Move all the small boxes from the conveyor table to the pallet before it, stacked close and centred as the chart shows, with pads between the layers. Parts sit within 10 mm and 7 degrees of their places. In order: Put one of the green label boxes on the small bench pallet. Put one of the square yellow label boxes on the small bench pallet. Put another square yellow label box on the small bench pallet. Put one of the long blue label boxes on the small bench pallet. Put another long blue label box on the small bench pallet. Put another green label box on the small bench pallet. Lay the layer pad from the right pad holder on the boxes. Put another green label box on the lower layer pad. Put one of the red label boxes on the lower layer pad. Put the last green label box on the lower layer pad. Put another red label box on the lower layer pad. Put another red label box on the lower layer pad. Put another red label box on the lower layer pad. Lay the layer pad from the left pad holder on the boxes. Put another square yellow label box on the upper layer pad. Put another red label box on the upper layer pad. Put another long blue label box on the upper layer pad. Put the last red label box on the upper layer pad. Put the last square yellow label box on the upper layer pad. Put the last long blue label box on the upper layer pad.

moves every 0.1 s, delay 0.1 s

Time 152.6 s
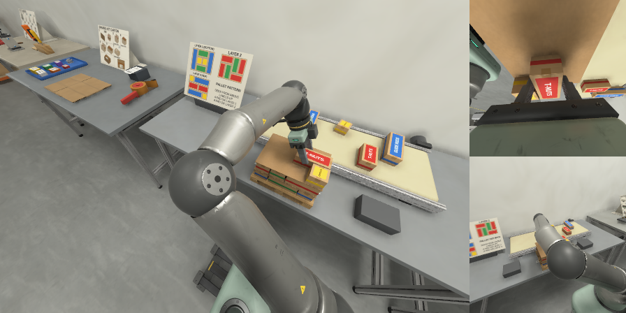C551 R564609340543586474552500586055e486552283

hold
hold
hold
hold
R500488500
R501476502500499500500
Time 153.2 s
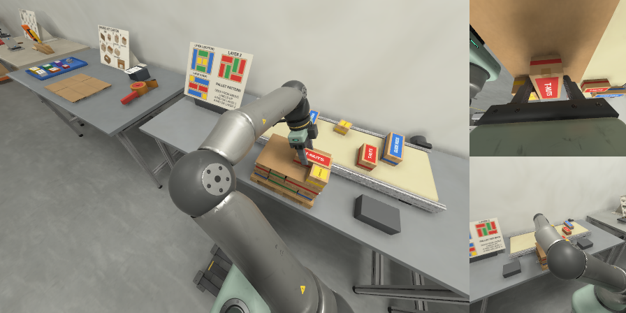C551 R564606340543586474552500585064e486551282

R505473510500494501500
R509477519499489501500
R512488525499485502500
R513499529500482502504
R514503530500482502500
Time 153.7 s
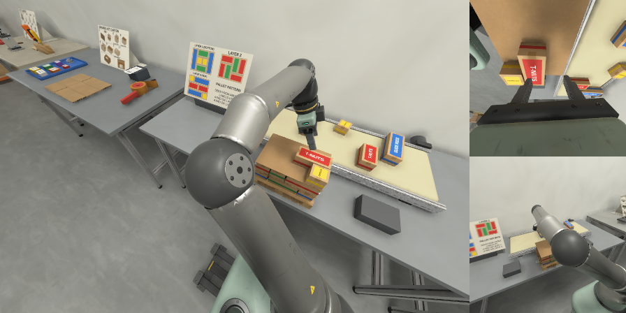C551 R569597351545588483531502595065e494546284

R513504530500482502500
R514507530500482502500
R513510530500481502500
R513512531500481502500
R513511530500482503500
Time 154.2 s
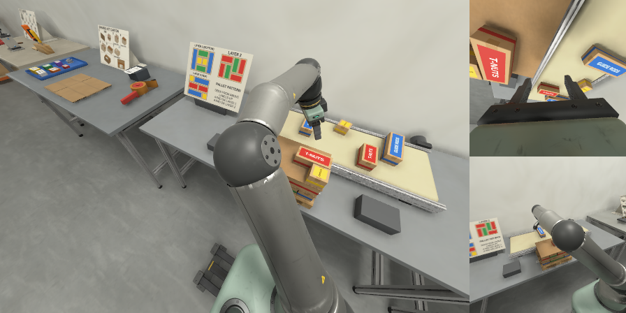C551 R576602368545589498496504600068e504545291

R513511530500482503500e518502515
R513512530500482502500
R512512530500482502500
R512511529500481502500
R512511529500481502500
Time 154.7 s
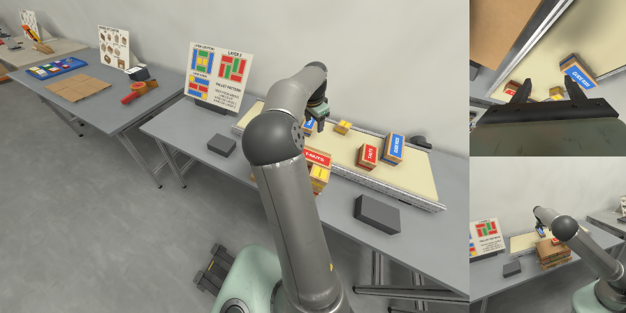C551 R584608385539591512462504592068e516546299

R512512530500482503500
R512512530500482503500
R512512529500482502500
R512512529500482502500
R511511529500482503500
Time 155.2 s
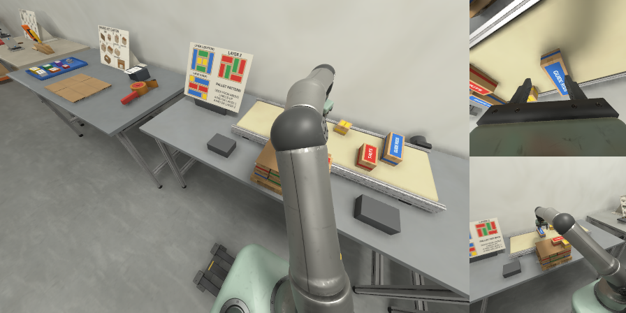C551 R590614401529593523432502573068e531551309

R511511528500482502500
R511511527500483502500
R508509521500487502500
R505506513500491501500
R502502507
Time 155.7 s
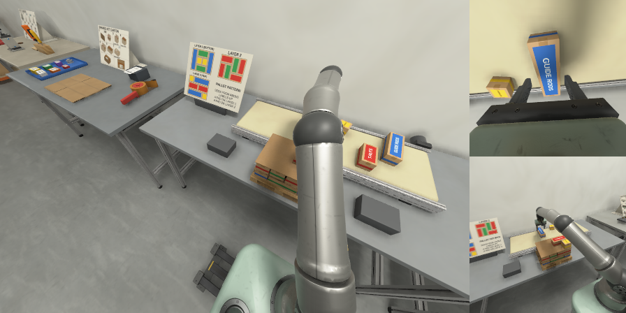C551 R595619414518594529415500552068e544559316

hold
hold
hold
R502511503500499501500
R504521506e502512506
R505522507
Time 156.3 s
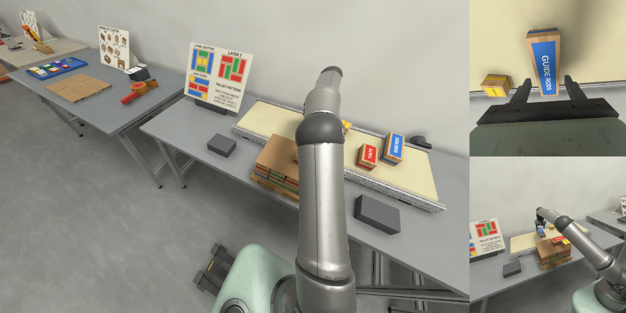C551 R596623415517594529414500551068e546562318

R503517505501500500500
R502510503
hold
R500500500
R500500499500500500478
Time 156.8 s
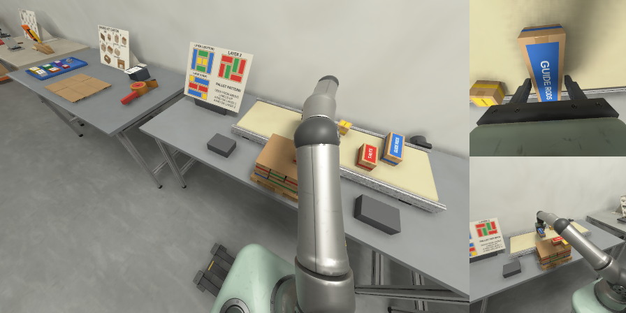C551 R597629417517594530414499551068e546565319

hold
hold
hold
hold
hold
R500488500
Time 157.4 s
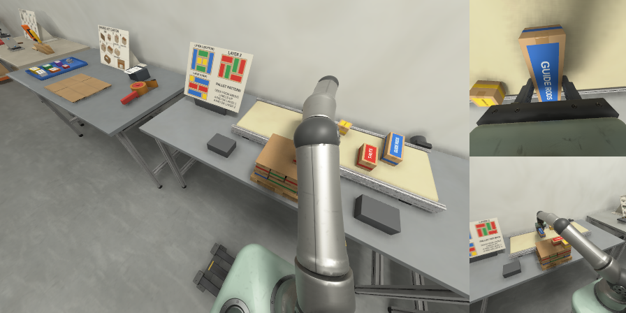C551 R597629417517594530414499551055e546565319

R498477497500502500500
R492470487500508500500
R484470477500513500500
R480475471500516500500
R479481469499518500500
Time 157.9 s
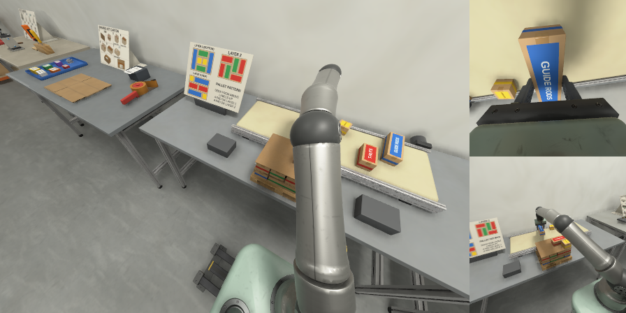C551 R591615408522594527424499565055e538554312

R479483468499518500500e467482480
R479483468500518500500
R479483468500518500500
R479484468499518500500
R478484467499518500500
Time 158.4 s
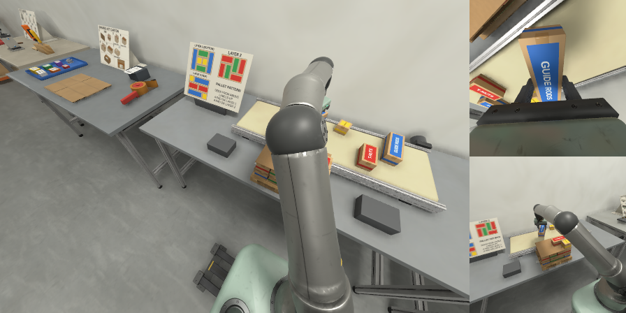C551 R579606391529594518451499587055e521545300

R478485467499518500500
R478485467499518500500
R478486468499519500500e477494479
R478486468500519500500e478495479
R478486468500518500500e481494478
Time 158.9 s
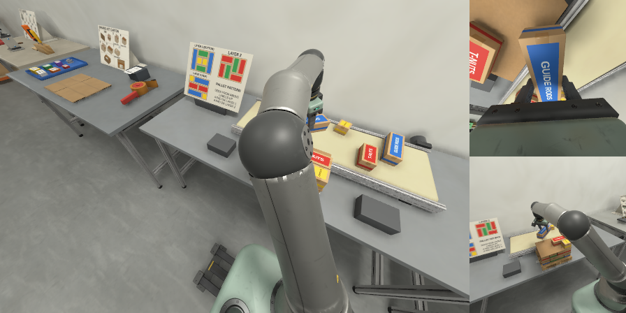C551 R567598372533594506484499599055e509539287

R478486467499518500500
R477488468499518499500
R477492468499518499500
R478496468499518500500
R478498468500518500500
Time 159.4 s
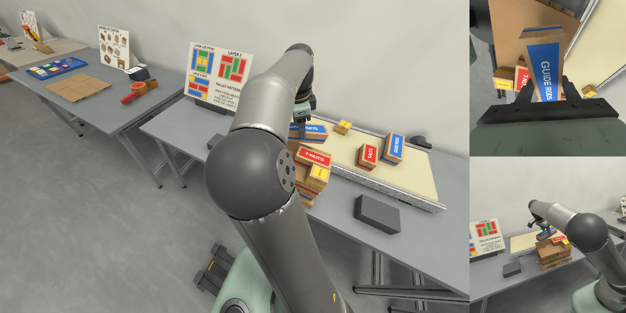C551 R555593354533594494519500598055e500537275

R477499468500518500500
R476500468499518500500e481504481
R478500470499517500500e481505483
R483502477500513500500
R489505485500509500500
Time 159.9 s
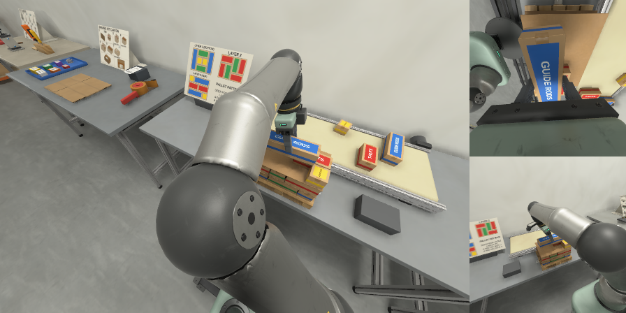C551 R543593338530594484548499588055e491538264

R494504492
hold
hold
hold
R500509501
R500519501
